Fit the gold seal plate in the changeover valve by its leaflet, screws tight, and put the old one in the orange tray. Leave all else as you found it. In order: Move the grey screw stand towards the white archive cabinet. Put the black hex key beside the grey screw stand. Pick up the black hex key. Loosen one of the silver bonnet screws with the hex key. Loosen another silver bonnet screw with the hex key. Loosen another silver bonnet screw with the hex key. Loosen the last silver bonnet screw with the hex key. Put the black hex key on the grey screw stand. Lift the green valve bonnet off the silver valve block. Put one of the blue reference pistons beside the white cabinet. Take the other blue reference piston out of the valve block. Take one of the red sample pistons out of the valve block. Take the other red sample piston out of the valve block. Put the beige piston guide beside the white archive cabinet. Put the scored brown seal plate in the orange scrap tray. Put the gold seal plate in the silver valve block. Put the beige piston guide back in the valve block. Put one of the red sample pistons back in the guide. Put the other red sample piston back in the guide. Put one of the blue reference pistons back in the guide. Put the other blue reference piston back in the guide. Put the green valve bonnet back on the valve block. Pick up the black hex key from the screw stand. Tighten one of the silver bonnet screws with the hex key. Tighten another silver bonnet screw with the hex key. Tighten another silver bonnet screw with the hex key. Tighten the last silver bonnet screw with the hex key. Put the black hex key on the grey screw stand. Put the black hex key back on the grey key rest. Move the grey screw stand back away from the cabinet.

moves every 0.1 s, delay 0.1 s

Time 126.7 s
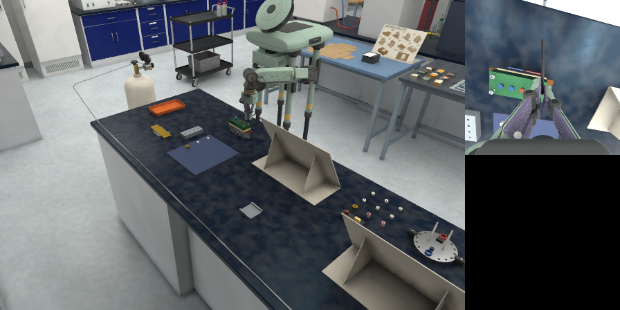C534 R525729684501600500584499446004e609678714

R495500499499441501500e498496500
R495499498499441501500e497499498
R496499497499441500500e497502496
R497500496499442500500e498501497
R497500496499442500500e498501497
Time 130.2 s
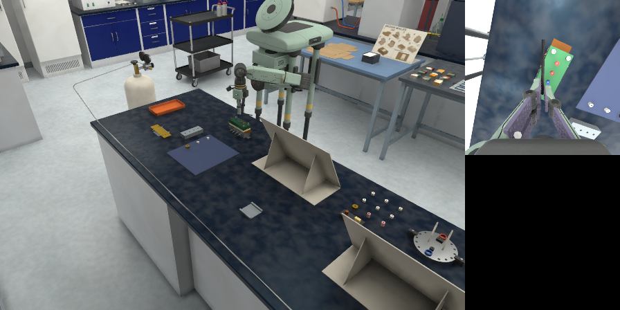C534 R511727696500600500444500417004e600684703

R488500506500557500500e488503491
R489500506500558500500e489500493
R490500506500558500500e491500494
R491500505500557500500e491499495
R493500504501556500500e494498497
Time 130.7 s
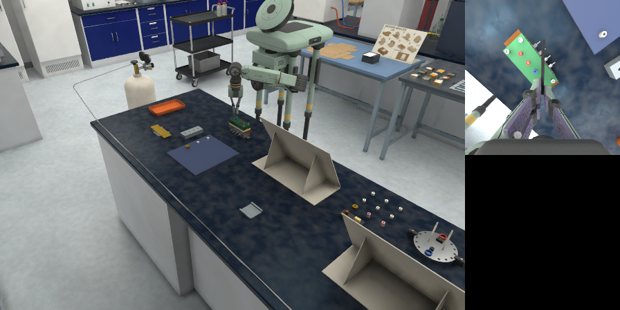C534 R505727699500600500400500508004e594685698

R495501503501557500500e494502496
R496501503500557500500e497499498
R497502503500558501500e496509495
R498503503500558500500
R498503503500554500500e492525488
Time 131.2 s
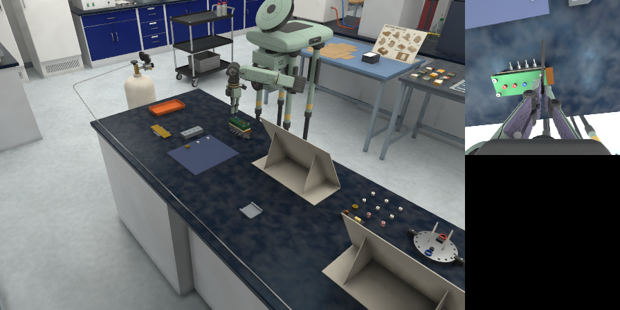C534 R503727701500600500456500590004e591686696

R499502502500535500500
hold
hold
R500500500500500500500
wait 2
R503500503
R506501505
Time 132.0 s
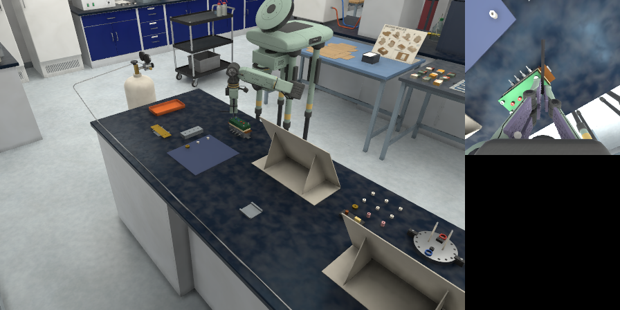C534 R502728701500600500496500600004e589693693

R506502505
R503503503
R501504501
R500505500500498500500
R500504499500488500500
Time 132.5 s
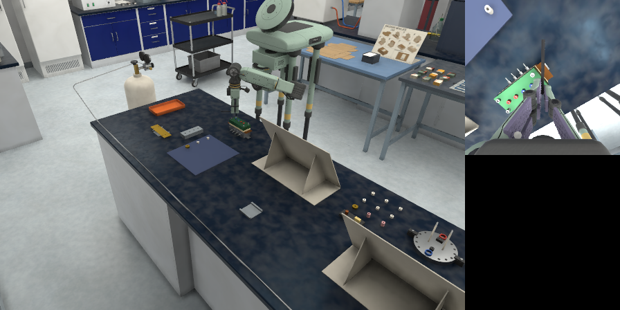C534 R504729703500600500496500600004e591694694

R500503498499476500500
R501503498499470500500
R501503498500469500500e507485508
R501503498500468500500
R501503498500468500500
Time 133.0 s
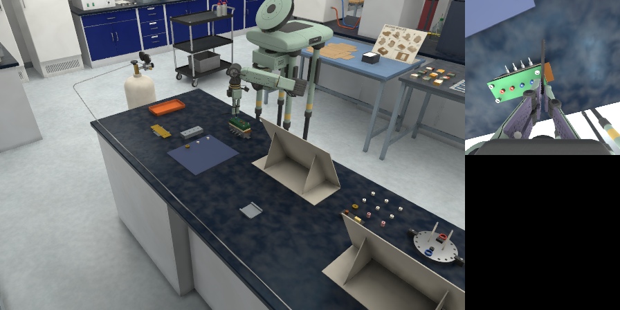C534 R505730703500600500458500591004e593689696

R502503498500469500500
R502501498500469500500
R502500499500469500500e505483510
R502500499499471500500
R501500499499481500500
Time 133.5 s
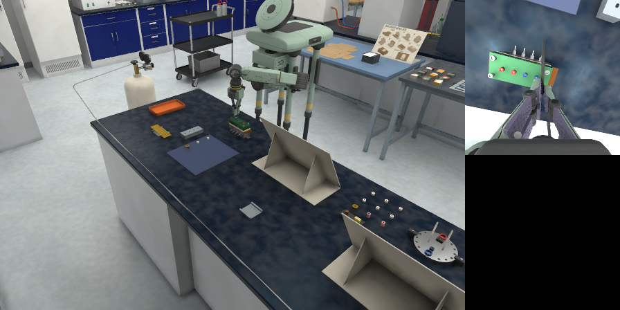C534 R505730702500600500416500554004e595682701

hold
hold
hold
R501500500500487500500
R502500500500471500500e502495504
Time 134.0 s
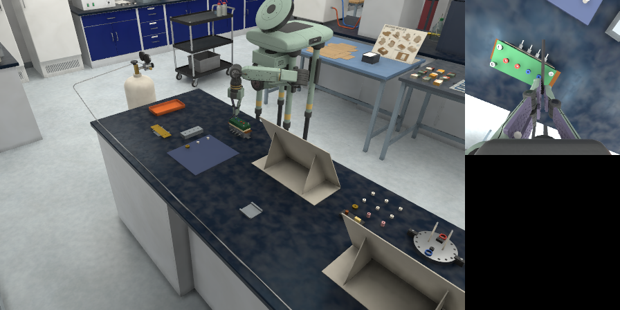C534 R506730702500600500408500539004e596679702

R503500500500457500500e503498503
R503500500500449500500e503502501
R503500501500445500500e503500502
R503500502500444500500e504497504
R502500503500443500500e502501501
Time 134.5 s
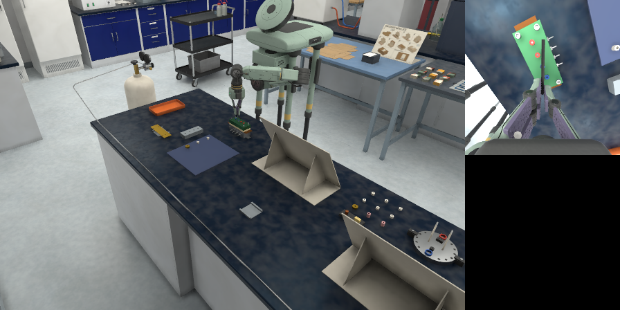C534 R507730702500600500407500462004e597678704

R502500503500443500500e501504499
R501500504500443500500e501501500
R500500504500443500500e501500500
R499500504500442500500e499503498
R498500504501442501500e499501499
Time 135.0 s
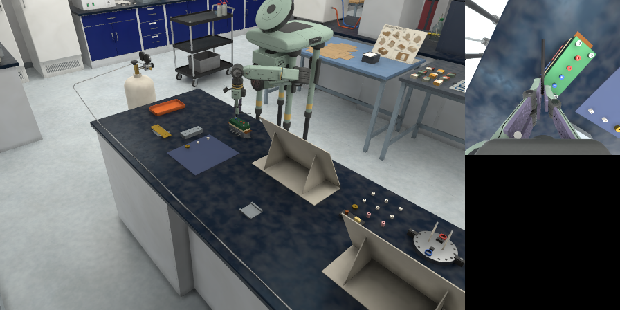C534 R508730704501600499485499401004e598677704

R497500503500443501500e499498500
R497500503500443501500e498502498
R496500502500443501500e498503497
R496500501500443501500e497499499
R495500500500443501500e497500498
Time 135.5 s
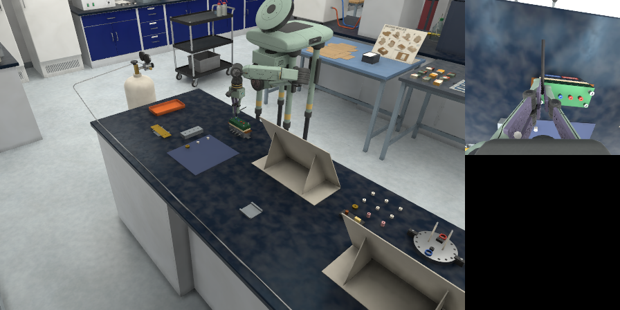C534 R507730705501600500579499439004e597678704

R495500499500443501500e497503497
R495500499499442501500e497500498
R496500498499442500500e497500498
R496499497499443500500e497499498
R497499496500444500500e499497500
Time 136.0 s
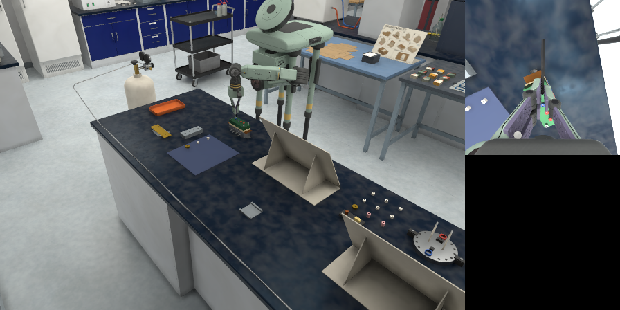C534 R505730705501600500593499537004e595677702

R498500497499456501500e501491505
R499499497499470501500
R499497498
R500494499500502500500
R501495501499525500500
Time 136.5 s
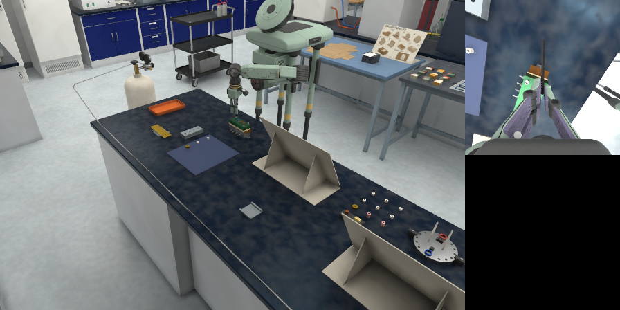C534 R505730704500600500549500587004e595674704

R502498503500546500500
R502500502500556500500e498526487
R503501502500559499500
R503501501500559499500e499515493
R503500501500558500500e502506499
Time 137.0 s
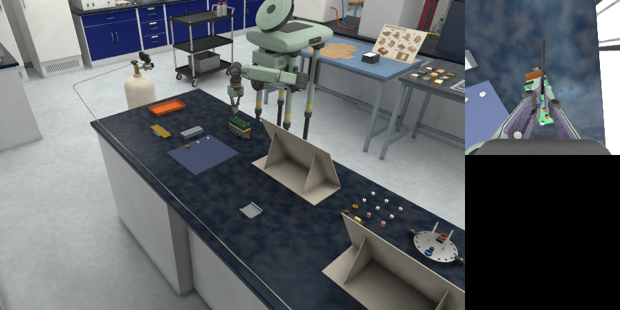C534 R506729705500600500596500528004e594684699

R504499500500557500500e504501502
R504500499500558500500e505499503
R503500498500557500500e504499503
R503500498500558500500e503503501
R503500498500559500500e503500502
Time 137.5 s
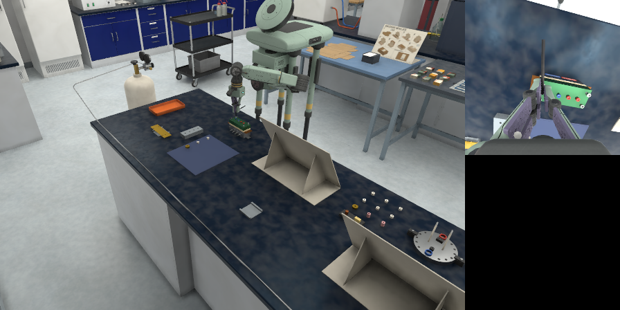C534 R507729705500600500572500430004e596685700

R502500497500559500500e503497503
R501500496500557500500e501500501
R500500496500558500500e499501500
R499500496500559500500e499501499
R498500497500559500500e497503497
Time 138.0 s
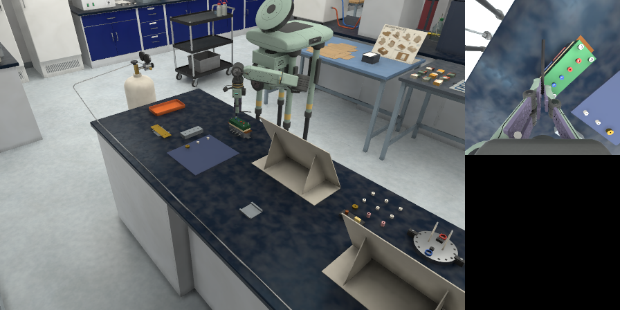C534 R508729703500600500473500404004e597686700

R498500497500557500500e497499499
R497500497500558500500e498496500
R497500498500559500500e496499498
R497500499500559500500e496499498
R496500500499559500500e495503496
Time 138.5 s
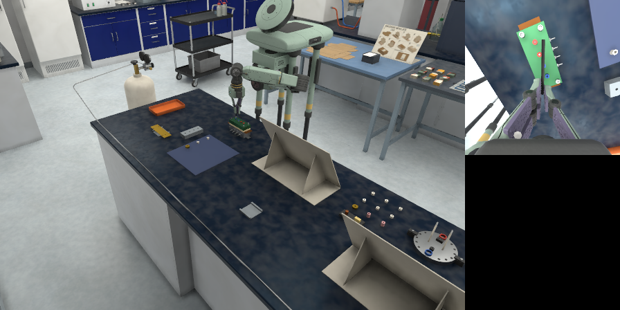C534 R507729702500600500403500477004e595686699

R496500500499558500500e496501497
R497500501500558500500e497495500
R497500502500555500500e497500498
R498500502500545500500
R499501501500531500500
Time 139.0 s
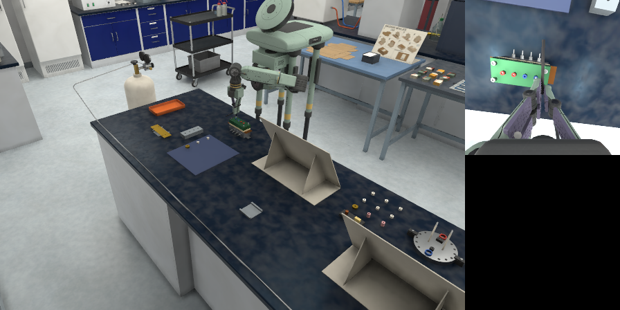C534 R505729702500600500432500574004e594686698

R499503501500515500500
R499505501500505500500
R500504500
R500503499500500500500
hold
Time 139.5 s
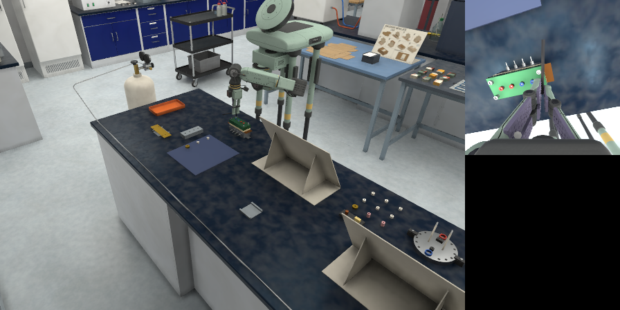C534 R505730703500600500456500590004e592690696

hold
R501500499500486500500e503490505
R501500498499471500500
R502500498499456500500
R503499498499446500500e509472516
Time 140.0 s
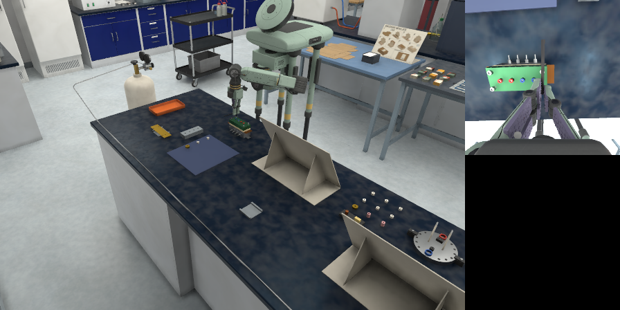C534 R505730702500600500433500574004e593687697

R504499498500440500500
R504499499500440500500e506485511
R504499500500438500500e504499503
R504500501500438500500e504497504
R503500502500438500500e503496504
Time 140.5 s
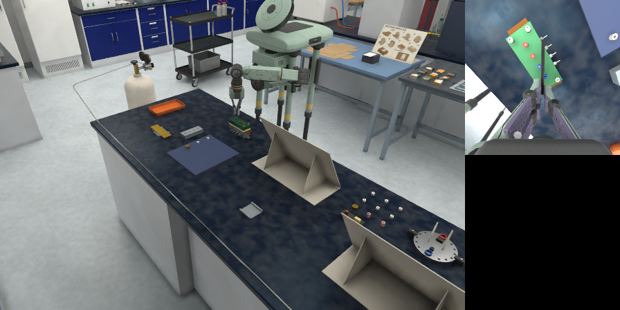C534 R507730702500600500404500474004e597678703

R503500503500440499500e502499502
R502500504500439500500e500499502
R501500504500440500500e501498502
R500500504500438500500e500495503
R499500504500439500500e500497501
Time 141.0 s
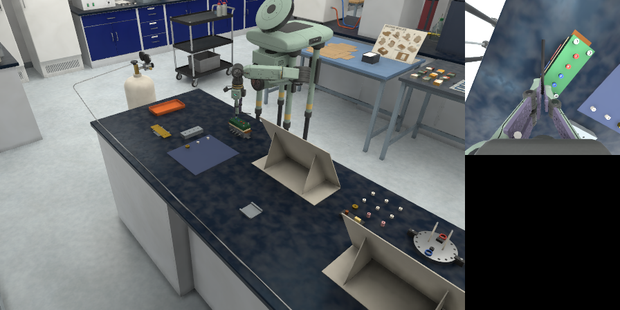C534 R508730703500600500481500402004e598676705

R498500504500440500500e499498500
R497500503500441501500e499502498
R496500502500442501500e498505496
R496500502500440501500e498501498
R495500501500440501500e497500498
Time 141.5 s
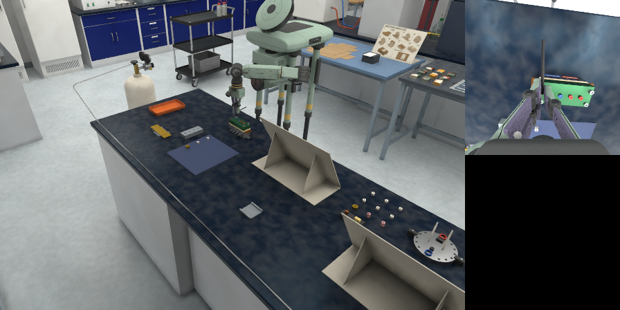C534 R507730705501600500578499437004e597675705

R495500500499438501500e498502497
R495500499499440500500e496507493
R495499498500438500500e496504495
R496499497500438501500e498503497
R497499496499440501500e499501499
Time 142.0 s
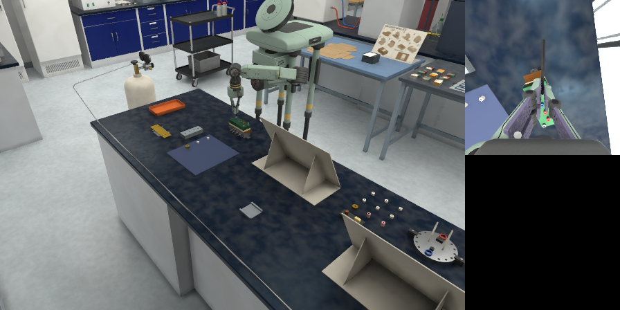C534 R505730705501600501590499543004e595676703

R497500497499452500500e499494502
R498499497499468500500
R499497498499485500500
R500495499499500501500
R501495501500523501500
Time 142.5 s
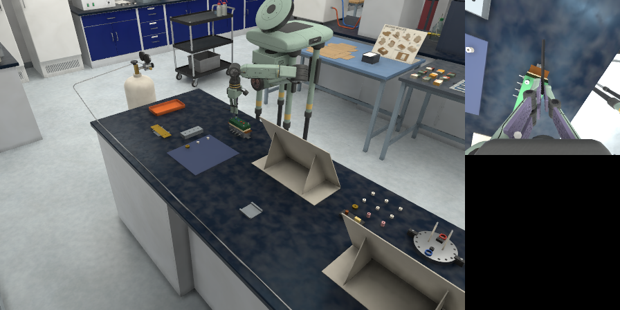C534 R504729704500600500549500587004e594673704

R502498503500545500500
R502500502500557499500
R503501502500559499500e497526487
R503500501500558500500e500515494
R504500501500557500500e502508498
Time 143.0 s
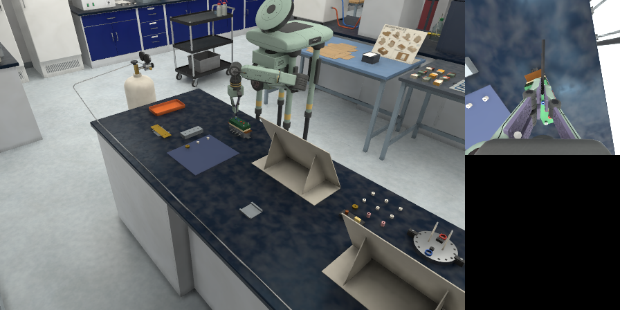C534 R506729705500600500598500520004e594684699

R504500500500558500500e503502501
R504500499500558500500e504498504
R503500499500559500500e504499503
R503500498500559500500e503502501
R502500497500558500500e503499502
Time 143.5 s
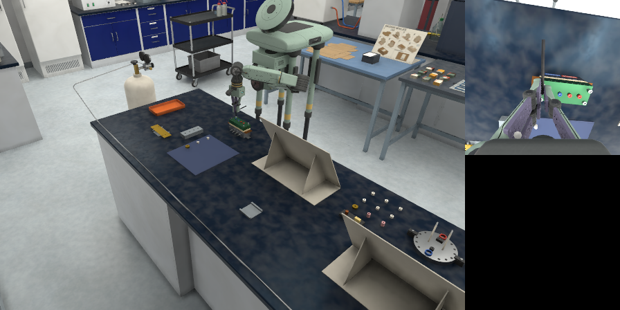C534 R507728705500600500565500424004e596685699

R502500497500559500500e502499502
R501500497500558500500e501502500
R500500496500557500500e501499501
R499500496500559500500e500497501
R499499496500559500500e498502498
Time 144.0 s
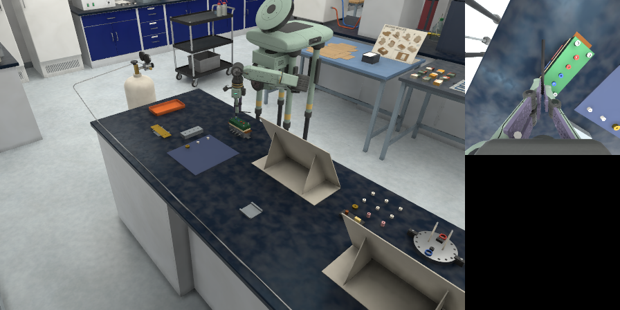C534 R508729703500600500465500406004e597686700

R498500497500559500500e498501498
R497501497500558500500e498498499
R497500498500558500500e496500498
R497500499500558500500e496500498
R496500500499558500500e496499498
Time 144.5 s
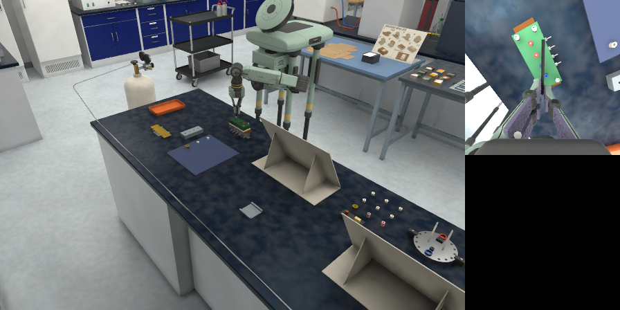C534 R507729702500600500401500486004e595686699

R496499500499557500500e496498498
R497500501500557500500e497498499
R497500502500558500500e496503497
R498500502500546500500
R499500501500531500500
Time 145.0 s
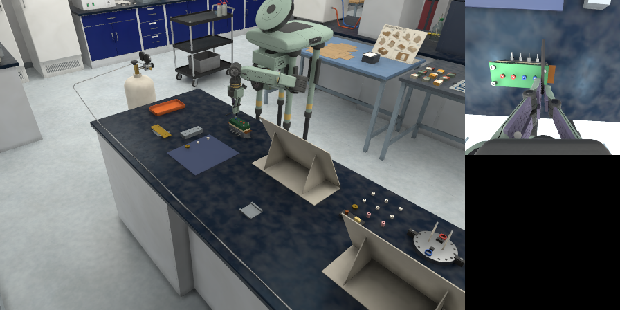C534 R505728702500600500438500579004e594686698

R499503501500517500500
R499506501
R500505500
hold
hold
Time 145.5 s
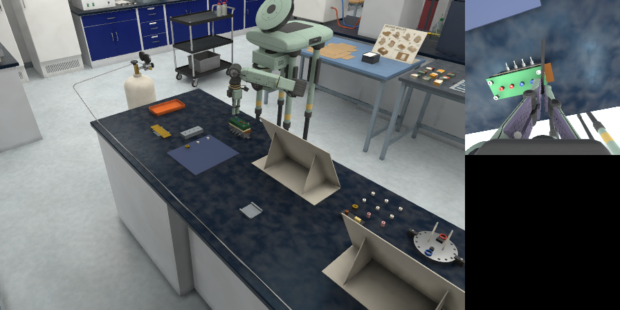C534 R505730703500600500456500590004e592691696

R500500499500486500500e503491504
R501500498500471500500
R502500498500456500500
R503500498499445500500e508471516
R504500498499440500500
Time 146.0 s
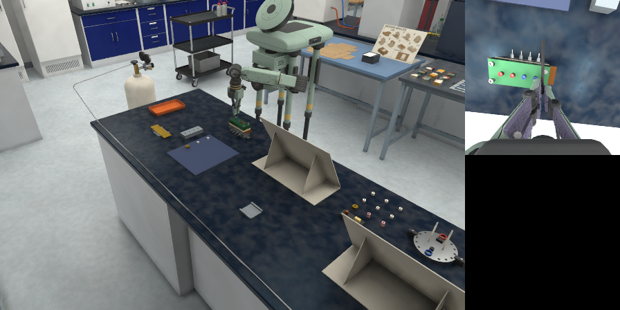C534 R505730702500600500420500560004e594686698

R504500499500438500500e505484511
R504500500500439500500e505494506
R504500501500440500500e503495505
R503500502500440500500e503499503
R502500503500440500500e502501501
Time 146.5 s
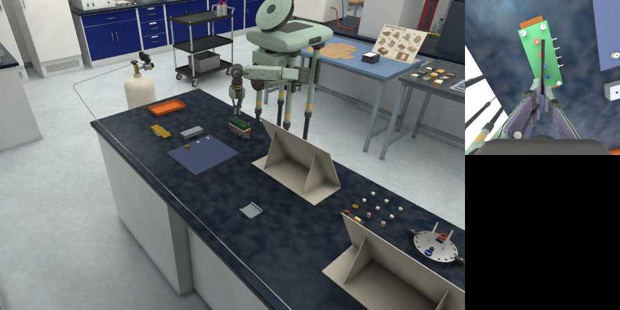C534 R507730702500600500412500453004e597677704

R502500504500439500500e501495504
R501500504500440500500e501496503
R500500504500440500500e500498501
R499500504500440500500e499500499
R498500504500439501500e499500499
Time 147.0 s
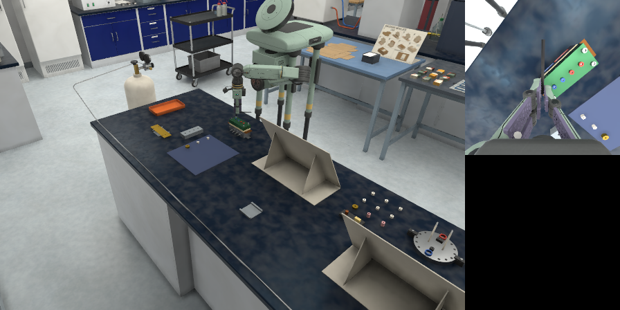C534 R508730704501600499502499400004e598675706

R497500503500440501500e499502498
R496500502500441501500e498499499
R496499502500441501500e498499499
R495499501500440501500e497502497
R495499500500440501500e496506495
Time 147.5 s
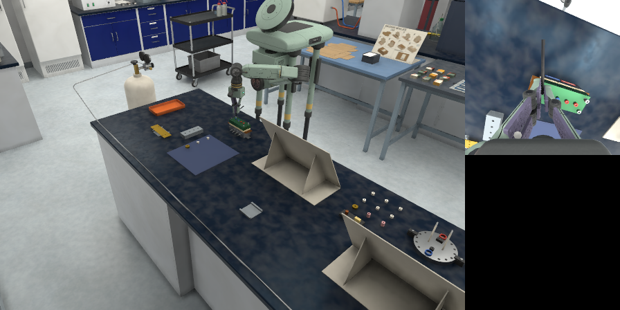C534 R507730705501600500590499457004e597675705

R495500499500439501500e495509493
R495500498499439501500e496505495
R496500497499438500500e498501497
R496500496499441500500e497500498
R497500496499453500500e498495501
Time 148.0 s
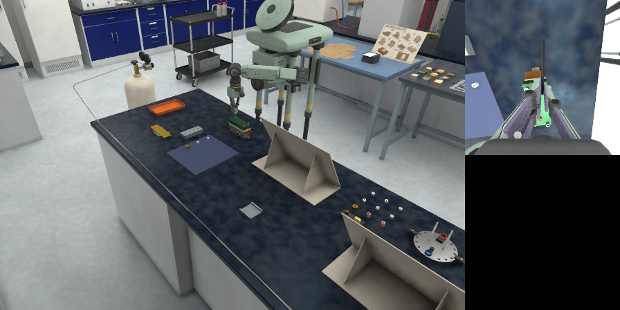C534 R505730705501600500578499562004e595677703

R498499497499468501500
R499497498499485501500
R500495499500500500500
R501495500500523500500
R502498502500545500500
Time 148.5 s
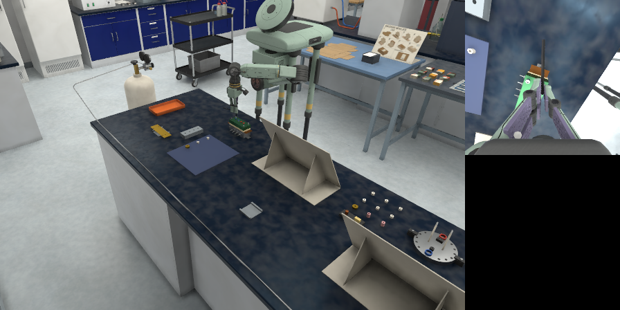C534 R504728704500600500553500584004e594674704

R502500503500556500500e499524488
R502500503500558500500
R503500502500559500500e500517493
R504501500500557500500e502509498
R504500500500558500500e503503501
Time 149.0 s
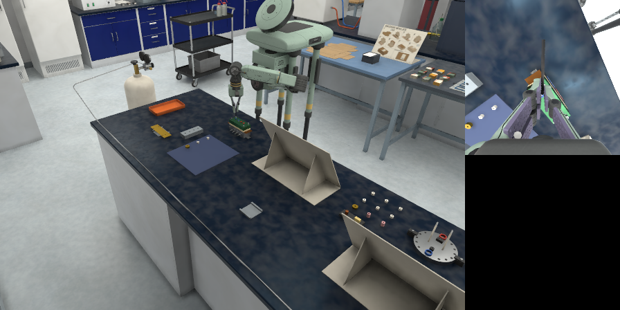C534 R506728705500600500600500499004e594685698

R504500499500559500500e505498504
R503500498500558500500e503498503
R503500498500558500500e502502501
R502500497500559500500e502501501
R502500497500559500500e502498502
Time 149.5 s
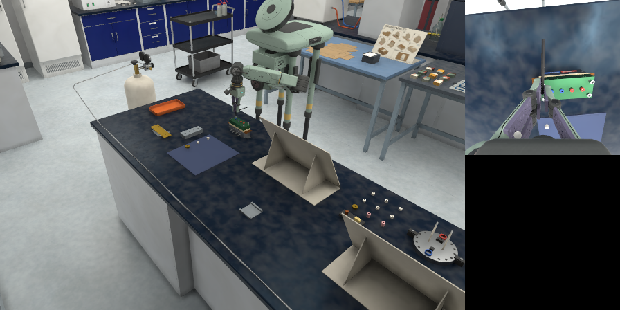C534 R508728705500600500548500412004e596686699

R501500497500559500500e501500501
R500500496500558500500e501499501
R499500496500558500500e500497501
R499499497500558500500e499500499
R498500497500559500500e498499499
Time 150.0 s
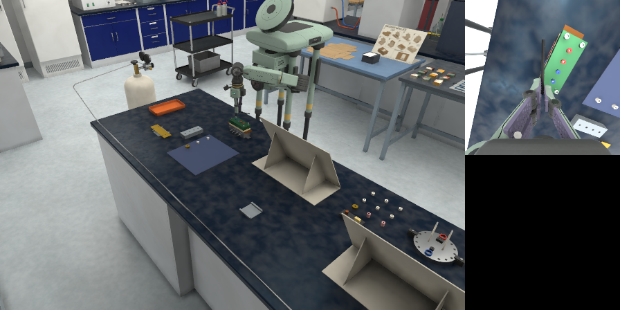C534 R508728703500600500446500416004e596685700

R497500497500558500500e497500498
R497500498500559500500e496501497
R497500499500557500500e497498499
R496500499499559500500e496499498
R496500500499558500500e496501497
